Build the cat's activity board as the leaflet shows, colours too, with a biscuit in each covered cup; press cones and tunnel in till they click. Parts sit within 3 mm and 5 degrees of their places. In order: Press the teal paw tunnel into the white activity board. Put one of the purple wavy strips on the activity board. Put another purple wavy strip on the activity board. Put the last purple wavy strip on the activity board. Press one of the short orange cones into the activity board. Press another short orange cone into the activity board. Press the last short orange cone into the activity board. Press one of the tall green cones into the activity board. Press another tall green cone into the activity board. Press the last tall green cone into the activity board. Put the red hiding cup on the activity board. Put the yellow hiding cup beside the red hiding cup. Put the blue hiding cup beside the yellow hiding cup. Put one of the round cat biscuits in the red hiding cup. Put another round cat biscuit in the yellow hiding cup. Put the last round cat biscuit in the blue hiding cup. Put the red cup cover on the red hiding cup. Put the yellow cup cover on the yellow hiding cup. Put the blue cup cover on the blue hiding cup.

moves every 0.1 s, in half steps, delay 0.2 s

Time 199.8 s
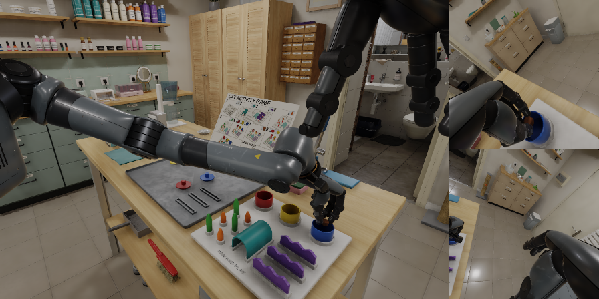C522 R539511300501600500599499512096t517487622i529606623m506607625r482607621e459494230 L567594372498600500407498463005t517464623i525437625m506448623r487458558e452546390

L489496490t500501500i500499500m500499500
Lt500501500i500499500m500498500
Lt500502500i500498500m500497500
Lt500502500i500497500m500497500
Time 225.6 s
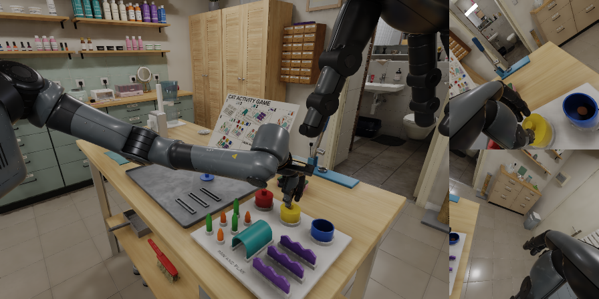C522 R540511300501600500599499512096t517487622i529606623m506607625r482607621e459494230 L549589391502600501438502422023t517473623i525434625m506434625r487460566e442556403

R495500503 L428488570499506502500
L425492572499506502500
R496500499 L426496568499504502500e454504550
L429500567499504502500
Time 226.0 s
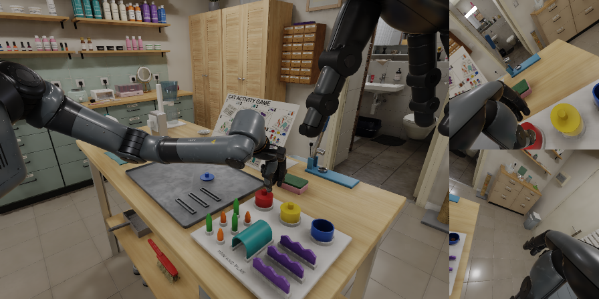C522 R539511301501600500599499512096t517487622i529606623m506607625r482607621e459494230 L536585405502600501435502424025t517474623i525433625m506433625r487460566e429562417

L428502570501506503500
L426504570499506502500
L426504570499504502500
L426506570499504502500
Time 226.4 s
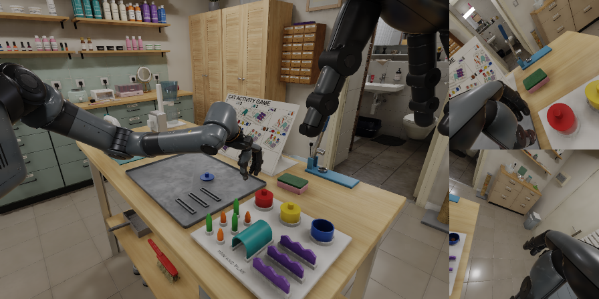C522 R540511300501600500599499512096t517487622i529606623m506607625r482607621e459494230 L521585420501600501432501427025t517474623i525433625m506433625r487460566e412563429

L428508570500506500500
L428510569e445484526
L428512569499504502500
L428514570499506502500
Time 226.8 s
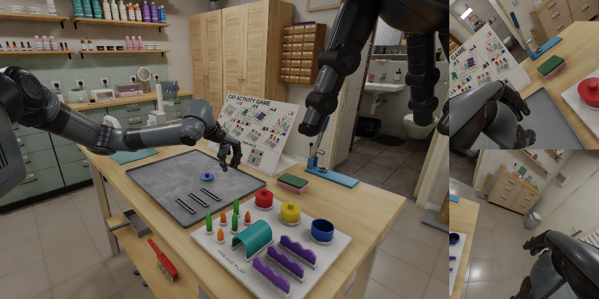C522 R539511301501600500599499512096t517487622i529606623m506607625r482607621e459494230 L506586436501600500429501430025t517474623i525433625m506433625r487460566e393562437

L432516564
L444516553500504500500
L457516540
L470518526
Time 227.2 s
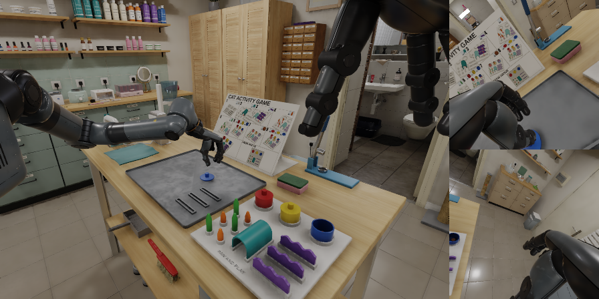C522 R539511301501600500599499512096t517487622i529606623m506607625r482607621e459493230 L491589451501600500426500432025t517474623i525433625m506433625r487460566e377559439

L481516513
hold
hold
hold
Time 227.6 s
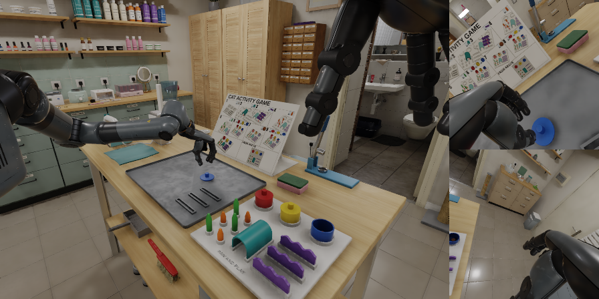C522 R539511301501600500599499512096t517487622i529606623m506607625r482607621e459493230 L486592456501600500426500433025t517474623i525433625m506433625r487460566e372559439

L496500499500502500500
L496502499
L498508499500504500500
L499514497500508500500
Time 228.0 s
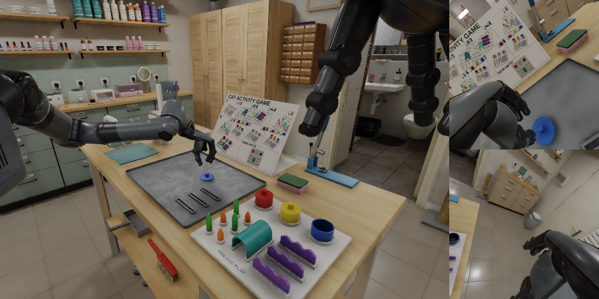C522 R539511301501600500599499512096t517487622i529606623m506607625r482607621e459493230 L486592456500600500425500434025t517474623i525433625m506433625r487460566e372558439

L501520496500516500500
L501530496500520500500
L501538498500518500500
L499542497500514500500
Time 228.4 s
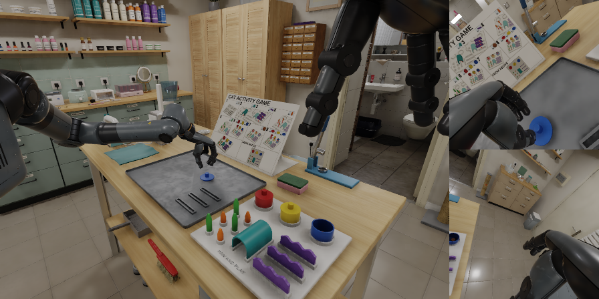C522 R539511301501600500599499512096t517487622i529606623m506607625r482607621e459493230 L487596456500600500418500442025t517474623i525433625m506433625r487460566e371558439

L499538497
L496532499
L496518499
hold
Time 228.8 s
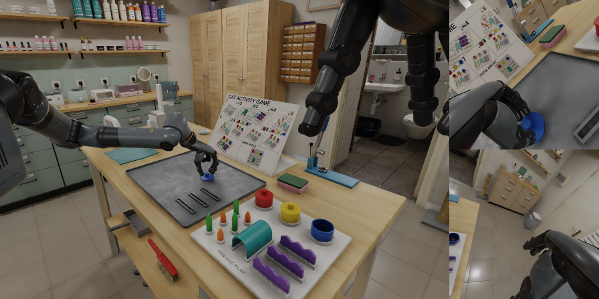C522 R539511301501600500599499512096t517487622i529606623m506607625r482607621e459493230 L488604456500600500415500447025t517474623i525433625m506433625r487460566e371560438

hold
Lt500497500i500503500m500503500
Lt500495500i500505500m500505500
Li500505500m500505500
Lt500496500i499505500m500505500
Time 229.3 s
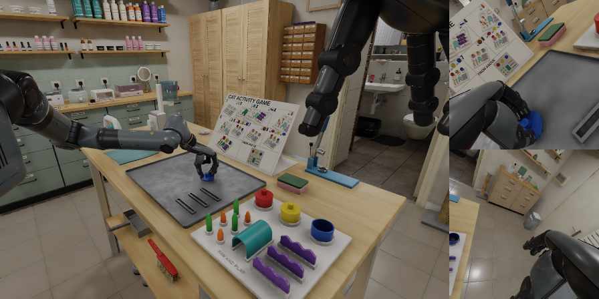C522 R539511301501600500599499512096t517487622i529606623m506607625r482607621e459493230 L488605456500600500415500447021t517472623i525435625m506435625r487460566e371560437

Lt500496500i499505500m500505500
Li499506500m500505500
Lt500496500i499506500m500505500
Lt500501500i500501500m500506500
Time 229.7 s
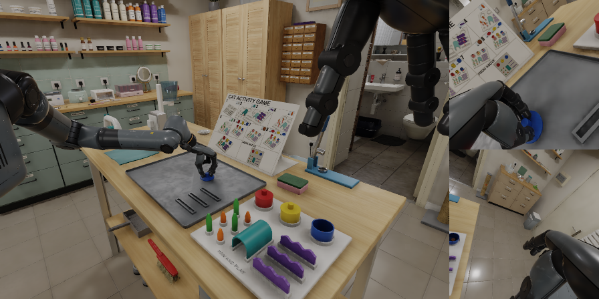C522 R539511301501600500599499512096t517487622i529606623m506607625r482607621e459493230 L488605456500600500415500447010t517468624i525441625m506441625r487460566e371560437

Lt500496499i500503499m500502499
Lt501488496i500506497m500504497r500499498
Lt501484495i499507497m500504496r500500497
Lm500505497
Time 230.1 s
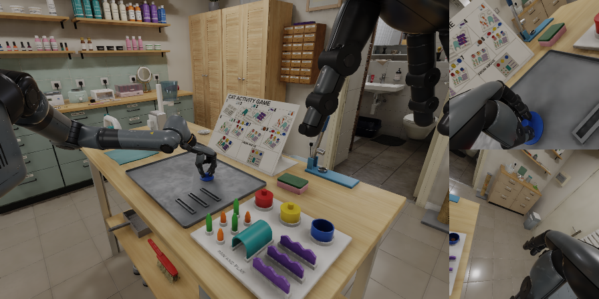C522 R539511301501600500599499512096t517487622i529606623m506607625r482607621e459493230 L488605456500600500415500447008t517468624i524443625m506443625r487460566e371560437

L496500499i499507498m500506498r500500497
L499490496t502487496r500500497
L505478491500502500500
L517468476i499508497r500500497
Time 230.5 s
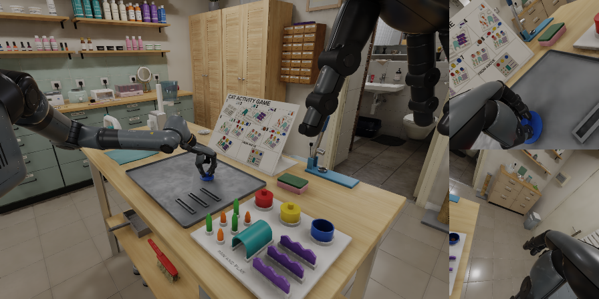C522 R539511301501600500599499512096t517487622i529606623m506607625r482607621e459493230 L488604455500600500415500447007t517466623i524443625m506443625r487460562e371560438

L530466462500502500500
L546466446500504500500
L558466435500504500500m500506497r500499498
L564468431500504500500e605506495
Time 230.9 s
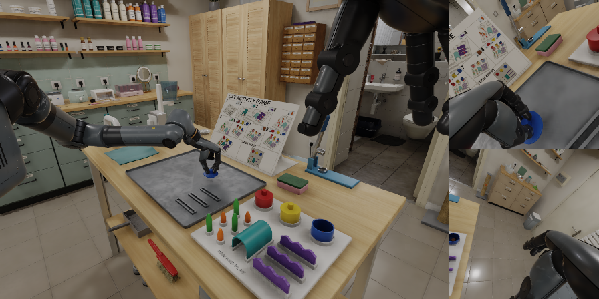C522 R539511301501600500599499512096t517487622i529606623m506607625r482607621e459493230 L495597448500600500414500449006t517466623i524443625m506443625r487460559e379560438

L564470429500504500500t502484495i499509497m500507496r500499498e609504489
L564472429498504499500t503482494m500508496r500499499e609506478
L564474429498504499500t503481493i499510496r500499499e609504471
L565478427501504498500r500499499
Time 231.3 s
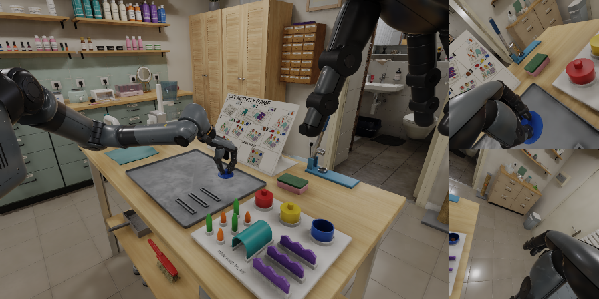C522 R539511301501600500599499512096t517487622i529606623m506607625r482607621e459493230 L510590432499600500412499452006t517466623i524443625m506443624r487458557e396561437

L565480427501504498500m500509496
L565480427500504500500
L562482428500504500500
L566484425499506497500
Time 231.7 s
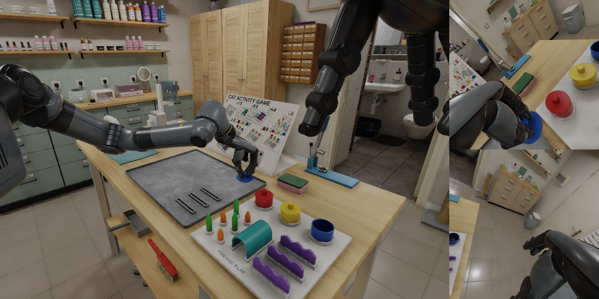C522 R539511301501600500599499512096t517487622i529606623m506607625r482607621e459494230 L525585416499600500411499454006t517466623i524443625m506443624r486457556e414561430

L565486427
L565486427501504498500
L565488427500504500500
L565490427498504499500
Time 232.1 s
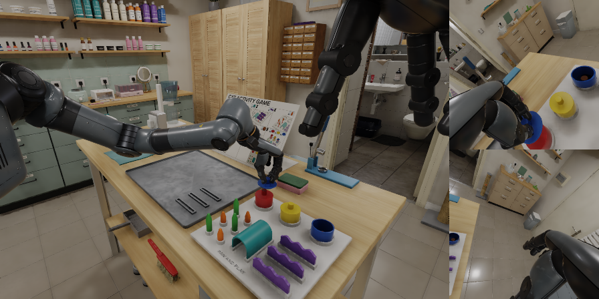C522 R539511301501600500599499512096t517487622i529606623m506607625r482607621e459494230 L540582400499600500409500458006t517466623i524443625m506443624r486457556e431558419

L566492425499504497500
L564496424501504498500
L560502428501504498500
L552508435499504497500
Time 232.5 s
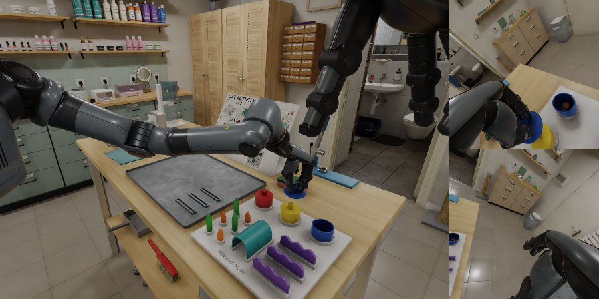C522 R539511301501600500599499512096t517487622i529606623m506607625r482607621e459494230 L556580383499600500408499460006t517466623i524443625m506443624r486457556e445551405

L539516448498504499500
L521522469
L504524487499502497500
L494516498
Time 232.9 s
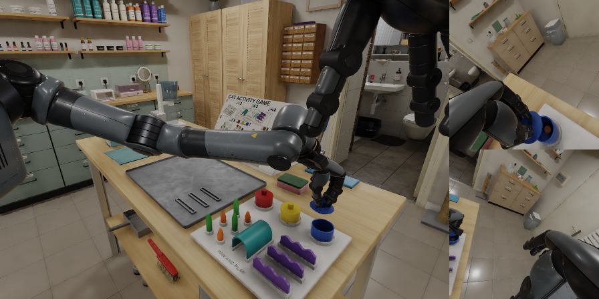C522 R540511300501600500599499512096t517487622i529606623m506607625r482607621e459494230 L566582371498600500407498463006t517466623i524443625m506443624r486457556e453545391

hold
R496500501
R497500497 L491502495
hold
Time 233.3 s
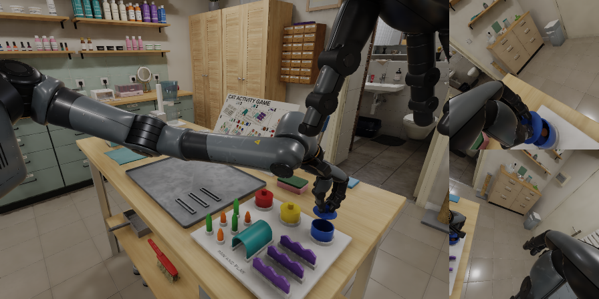C522 R539511301501600500599499512096t517487622i529606623m506607625r482607621e459494230 L567584372499600500407499463006t517466623i524443625m506443624r486457556e453545391

L489500494
L489512494501502498500
R494500500 L492524493
L492530493501502498500
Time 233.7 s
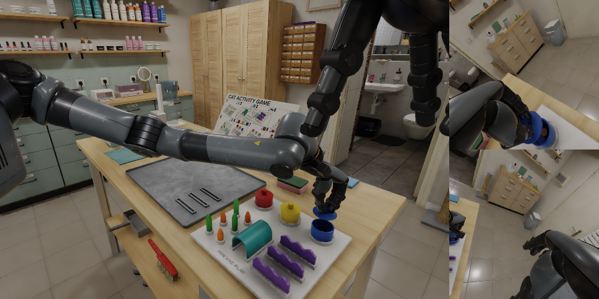C522 R540511300501600500599499512096t517487622i529606623m506607625r482607621e459494230 L567586372500600500407500463006t517466623i524443625m506443624r486457556e452546391

L492526493
L489518494499500497500
L489510494
L489510494
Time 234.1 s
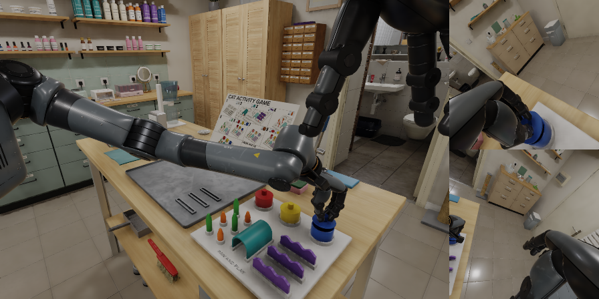C522 R539511300501600500599499512096t517487622i529606623m506607625r482607621e459494230 L567591371501600501407501463006t517466623i524443625m506443624r486457556e452548390

L490508492
L490504492
hold
hold
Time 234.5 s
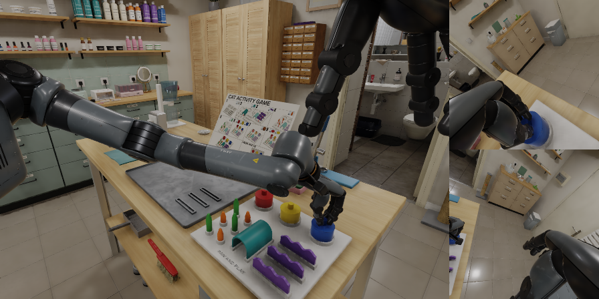C522 R539511300501600500599499512096t517487622i529606623m506607625r482607621e459494230 L567594372501600500407501462006t517466623i524443625m506443624r486457556e451548389

L489496490
hold
Lt502486496i499508498m500507497
Lt501495499i500503499m500502499
Lt500501500i500499500m500499500
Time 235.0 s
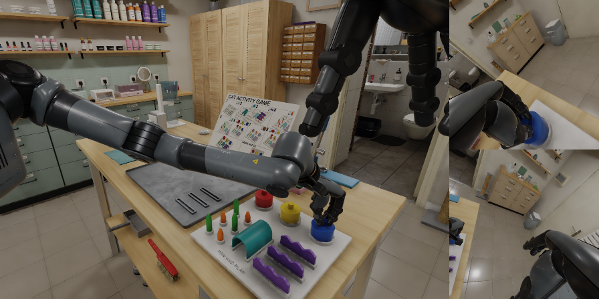C522 R539511300501600500599499512096t517487622i529606623m506607625r482607621e459494230 L567594371501600500407501462006t517466623i524443625m506443624r486457556e451549389

Lt500501500
Lt500501500i500498500m500498500
Lt500502500i500498500m500498500
Lt500505500i501493500m500493500r500501502
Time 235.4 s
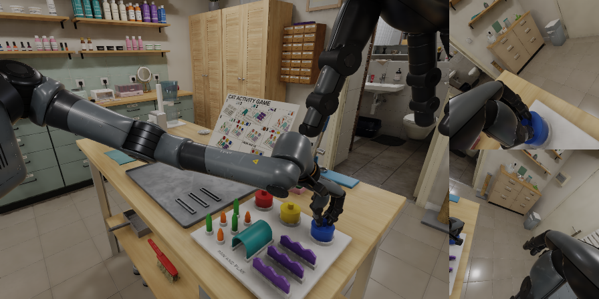C522 R539511300501600500599499512096t517487622i529606623m506607625r482607621e459494230 L567594371501600500407501462010t517468623i525441625m506442625r486457556e451549389

Lt500506500i501493500m500492500r500501505
Lt500503500i500495500m500495500r500503506
Lr500502506
L490494492t500499500r500501505
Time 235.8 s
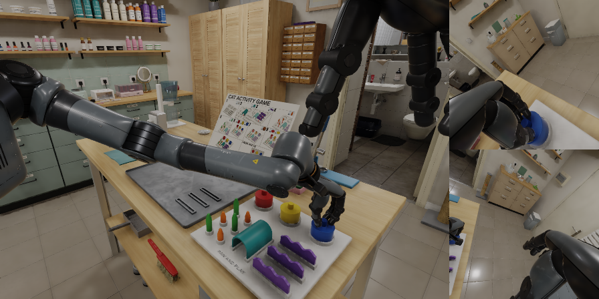C522 R539511300501600500599499512096t517487622i529606623m506607625r482607621e459494230 L567594371501600500407501462021t517473623i525435625m506435625r487459559e451549389

L490484492r500500504e519468475
L485472495500498500500
L468460494500494500500
L449456487500490500500t500503500i500497500m500498500
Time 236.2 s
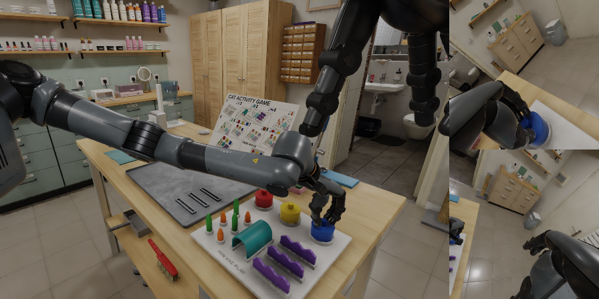C522 R539511300501600500599499512096t517487622i529606623m506607625r482607621e459494230 L567592371501600501407501462021t517472623i525434625m506434625r487460566e452547391

L429452484500484500500t500508500i501492500m500492500
L412452485499480502500t500513500i501487500m500487500
L405458482499480502500t500517500i502484500m500483500
L401462479501480503500t500518500i502482500m500482500
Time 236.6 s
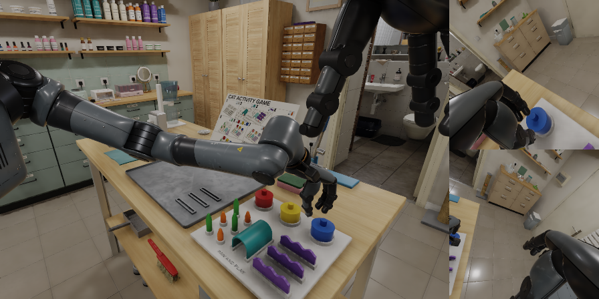C522 R539511300501600500599499512096t517487622i529606623m506607625r482607621e459494230 L555581369503600501412502453031t517477624i526429625m506430625r487460566e446554398

L401466481501480504500t500517500i501484500m500484500e490514499
L399468480501480504500t500511500e491512497
L397472480501478504500e491516490
L407470475499482502500e499500502
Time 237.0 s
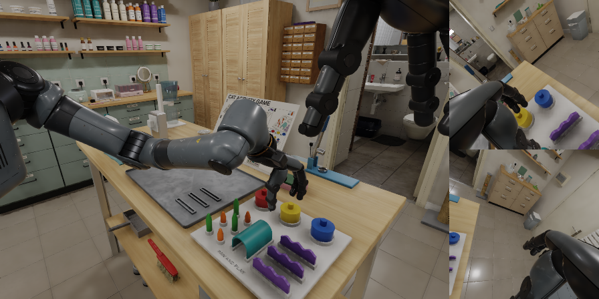C522 R539511300501600500599499512096t517487622i529606623m506607625r482607621e459493230 L534573365502600500420502440072t517497624i528408625m506409625r487460566e440561401

L438470464499494497500e534420562
L456494485501494504500e549344610
L461508514501488509500e532368580
L468504514500488506500e512440527
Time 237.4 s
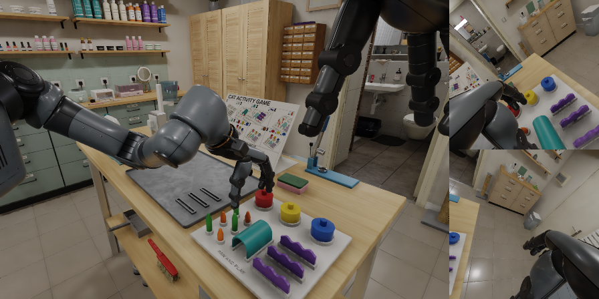C522 R539511300501600500599499512096t517487622i529606623m506607625r482607621e459494230 L518567359504600500426503433078t517501624i528406625m506406625r487460566e443546414

R496500501 L468496500499494504500e507476504
L470494496499496502500e506484500
L471496492499496502500e510482497
L469496492499494502500e511476498
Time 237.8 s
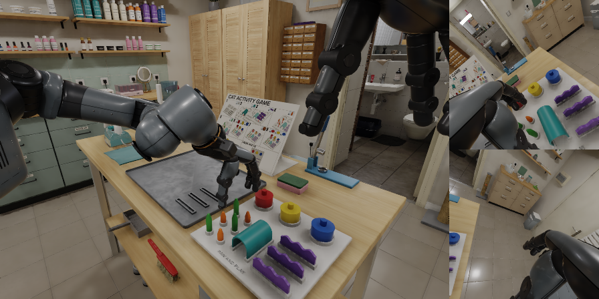C522 R539511301501600500599499512096t517487622i529606623m506607625r482607621e459493230 L511567362501600500431501428078t517501624i528406625m506406625r487460566e443538420

L453496490499490502500e513452506
R496500499 L439498488499488502500e513432511
L446502490499490502500e511444506
L464506494499492502500e506470500
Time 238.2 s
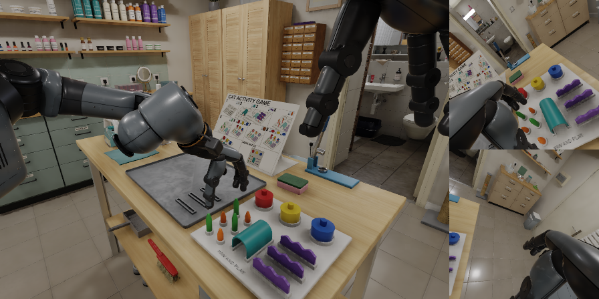C522 R540511301501600500599499512096t517487622i529606623m506607625r482607621e459494230 L503566360501600500435501424078t517501624i528406625m506406625r487460566e444529423

L482506498e506488494
L492504497
hold
hold
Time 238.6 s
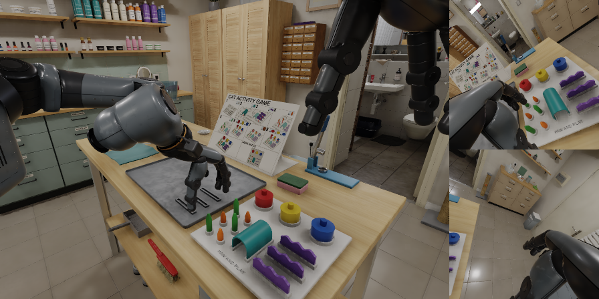C522 R539511300501600500599499512096t517487622i529606623m506607625r482607621e459493230 L497567359501600500439500421078t517501624i528406625m506406625r487460566e445525424

L496500499
hold
hold
L497502497
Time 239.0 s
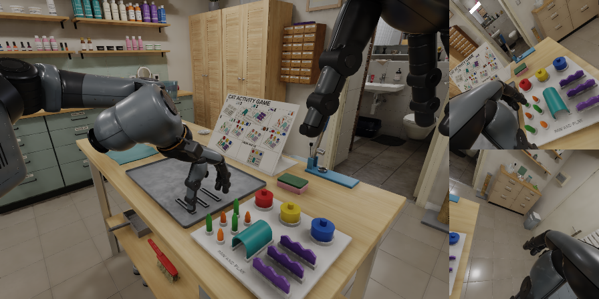C522 R539511300501600500599499512096t517487622i529606623m506607625r482607621e459493230 L497567359500600500439500421078t517501624i528406625m506406625r487460566e445525424

hold
L496500499
hold
hold
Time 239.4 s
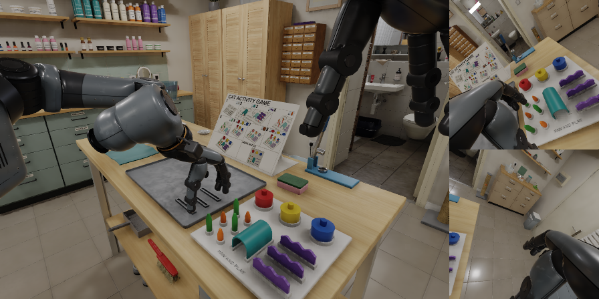C522 R540511300501600500599499512096t517487622i529606623m506607625r482607621e459493230 L497567358500600500439500421078t517501624i528406625m506406625r487460566e445525424

hold
hold
hold
hold
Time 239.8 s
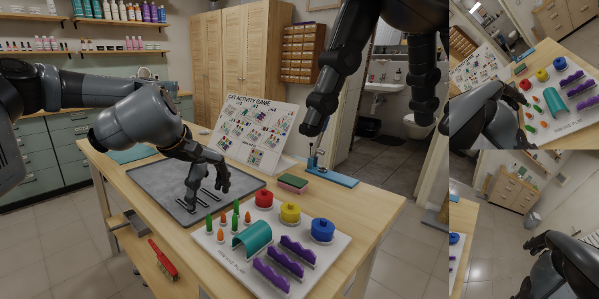C522 R539511300501600500599499512096t517487622i529606623m506607625r482607621e459493230 L497566359500600500439500421078t517501624i528406625m506406625r487460566e445525424

hold
hold
hold
hold
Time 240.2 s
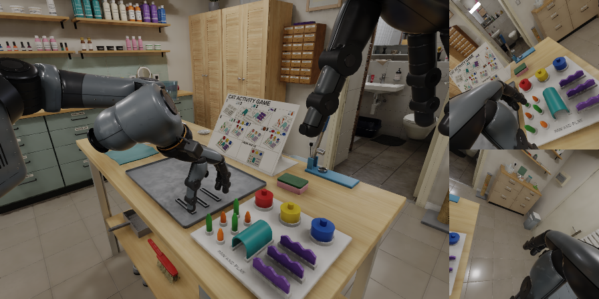C522 R539511300501600500599499512096t517487622i529606623m506607625r482607621e459493230 L497567359500600500439500421078t517501624i528406625m506406625r487460566e445525424

done
